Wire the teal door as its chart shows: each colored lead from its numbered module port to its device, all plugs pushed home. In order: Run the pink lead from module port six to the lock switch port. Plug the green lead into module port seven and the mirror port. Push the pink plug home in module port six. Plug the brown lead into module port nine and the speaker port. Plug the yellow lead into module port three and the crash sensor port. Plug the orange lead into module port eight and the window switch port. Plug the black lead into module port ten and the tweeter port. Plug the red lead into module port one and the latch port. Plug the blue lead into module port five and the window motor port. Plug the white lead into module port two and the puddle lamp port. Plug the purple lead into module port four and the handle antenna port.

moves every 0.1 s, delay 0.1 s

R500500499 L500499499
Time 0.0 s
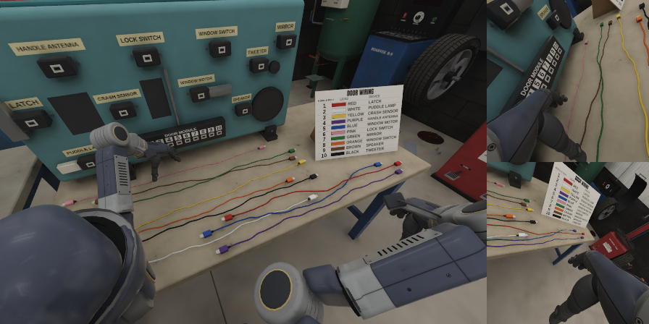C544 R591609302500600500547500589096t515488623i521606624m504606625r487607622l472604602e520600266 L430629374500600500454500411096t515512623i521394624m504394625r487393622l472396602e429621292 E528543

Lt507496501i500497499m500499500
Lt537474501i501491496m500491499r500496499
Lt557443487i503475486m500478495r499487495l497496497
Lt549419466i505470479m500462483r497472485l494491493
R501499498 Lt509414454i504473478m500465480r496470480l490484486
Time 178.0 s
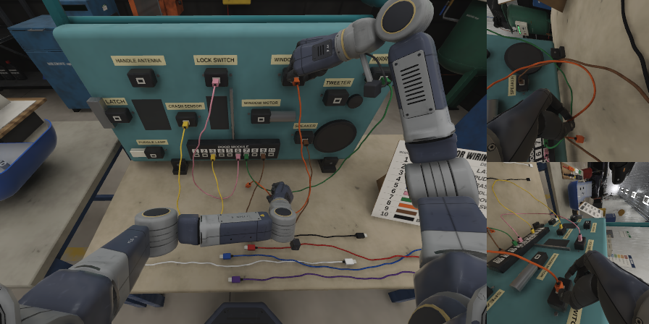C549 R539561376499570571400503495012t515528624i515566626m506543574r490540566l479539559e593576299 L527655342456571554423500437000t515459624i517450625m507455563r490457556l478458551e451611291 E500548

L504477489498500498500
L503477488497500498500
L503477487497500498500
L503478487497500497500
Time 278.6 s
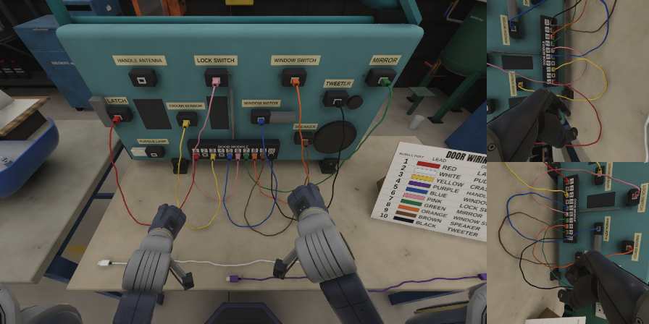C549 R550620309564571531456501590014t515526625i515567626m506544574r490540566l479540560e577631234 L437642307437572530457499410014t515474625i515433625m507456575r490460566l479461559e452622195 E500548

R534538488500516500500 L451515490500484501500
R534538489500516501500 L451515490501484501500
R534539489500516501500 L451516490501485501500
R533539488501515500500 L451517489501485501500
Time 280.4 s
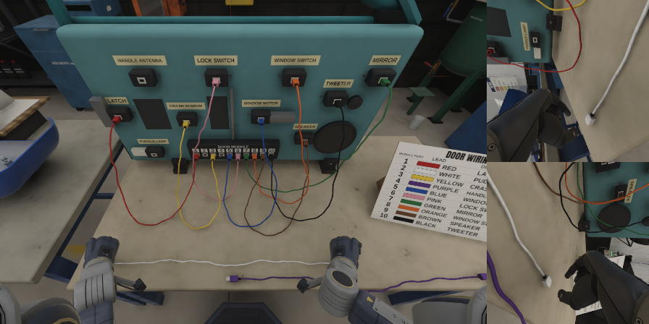C549 R584663293570571500499500600014t515526625i515567626m506544574r490540566l479540560e607609216 L389663292429570500500501400014t515474625i515433625m507456575r490460566l479461559e460623198 E500548

hold
R500501499 L500501499
R500506498500498499500 L502507498
R499513497501497499500 L504514497499500500500
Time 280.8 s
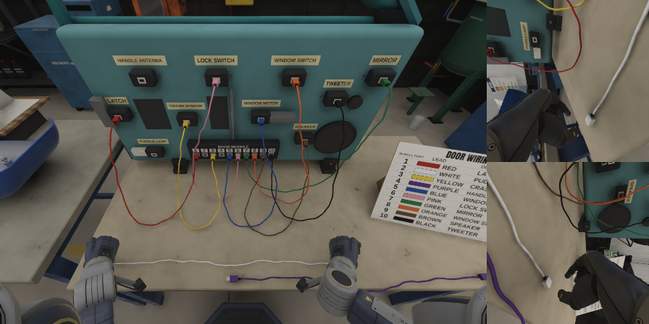C549 R584664292571571501498500600014t515526625i515567626m506544574r490540566l479540560e607609216 L390664291429571500500500400014t515474625i515433625m507456575r490460566l479461559e461623197 E500548

R498518497501497500500 L504519497
R499521498500498500500 L503522497500501499500
R499518499 L501519498
R500512499e500502504 L500512499
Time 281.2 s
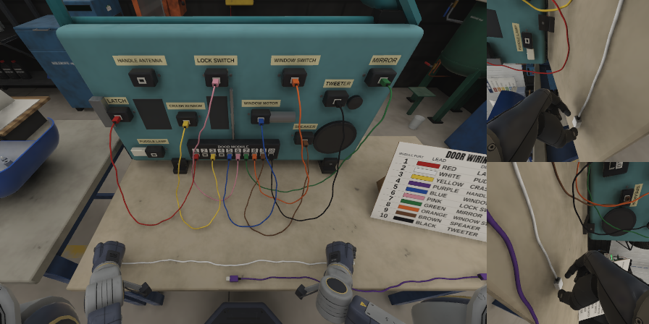C549 R584672292571570504495500600014t515526625i515567626m506544574r490540566l479540560e606610216 L391673290430571500499500400014t515474625i515433625m507456575r490460566l479461559e462622198 E500548

R500506499 L500506500
hold
hold
Rt500506500i501494500 Lt500495500i500504500
Rt500507500i501493500 Lt500494500i500505500
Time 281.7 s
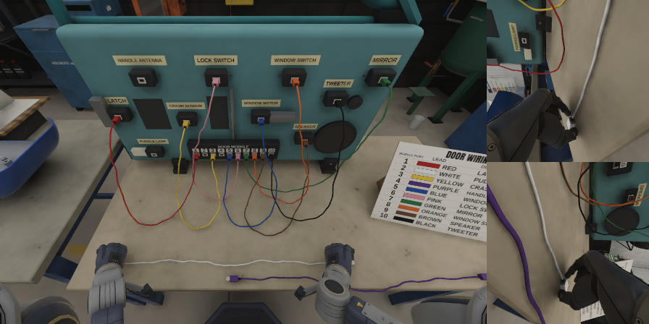C549 R584674292571571504495500600014t515526625i515567626m506544574r490540566l479540560e606610217 L391674290430571500499500400014t515474625i515433626m507456575r490460566l479461559e462623198 E500548

Ri501493500 Lt500494500i500505500
R500500500t500506500i500493500 Lt500495500i500506500
Rt500505498i500494498 L499501499t500495500i501506500
Rt501511496i502489495m500500498r500500498l500500498 Lt500496499i501504499m500500499
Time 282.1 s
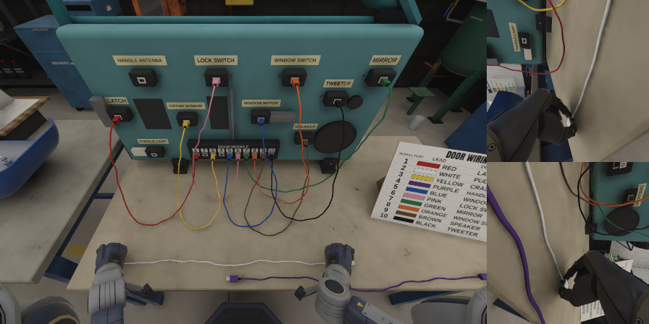C549 R584674292571571504495500600006t515532625i516560627m506544574r490540566l479540560e606610217 L391674291430571501499500400005t515468625i515438626m507456575r490460566l479461559e462623198 E500548

Rt502517494i503483493m500500497r500500497 Lt501490496i502510496m500500497r500500498l500499499
Rt502518494m500500497r500500497l501500497 Lt502484494i503516494r500500497l501500497
Rm500500497r500500497 Lt502483494i503517494m500500497l501499497
Rm500500497r500500497l501500498 Lt502483494m500500497r500500497
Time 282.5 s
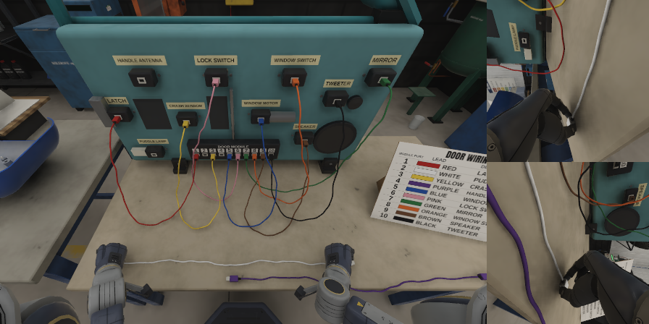C549 R584674292571571504495500600004t515533624i516559625m507544571r490540563l479540557e606610217 L391674290430571501499500400003t515466624i516439626m507456572r490460564l479461557e462623198 E500548

Rm500500497r500500497l500500498 Lm500500497r500500497l500500498
Li502517494m500500497l500500498
Rm500500497r500501497l500500498 L500501500m500500497r500500497l500500498
hold
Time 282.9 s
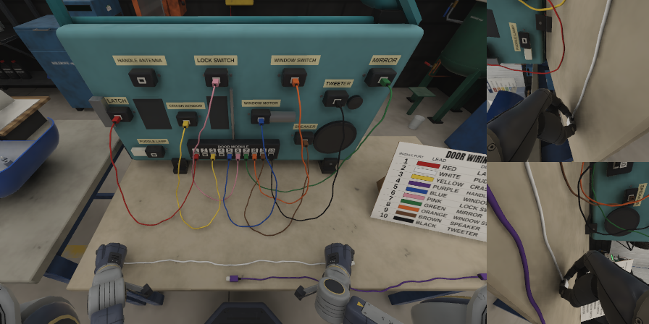C549 R584674292571571504495500600004t515533624i516559625m507544568r490540560l479540555e606610217 L391674290430571501499500400003t515466624i515439625m507456568r491460561l479460555e462623198 E500548

Rm500500497r500501498l500501498 Lm500500497r500500497l500499498
L500499500
R499496500m500500497r499501499l500501498 L500496500m500500497r499499498l500499498
R497490500 L501491501
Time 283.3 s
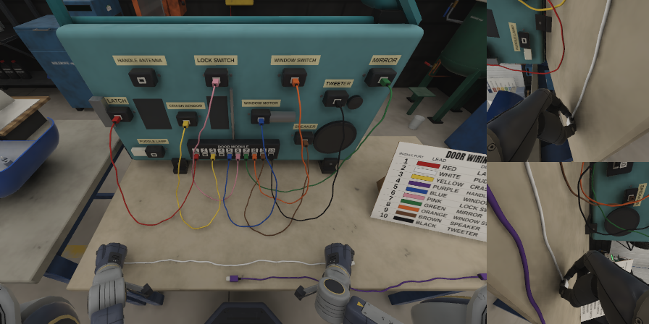C549 R584673292571571504495500600004t515533624i516559625m507544564r490541557l478541552e606610217 L391674291430571500499500400003t515466624i515439625m507456565r490460558l479459552e462623198 E500548

R493481503 L503484504
R488472507m500501500r500501499l500501499 L504478508m500499499r500499499l500499499e502502505
R480467512500499500500 L504475513e501505509
R472465515500497500500 L505475517e497508512
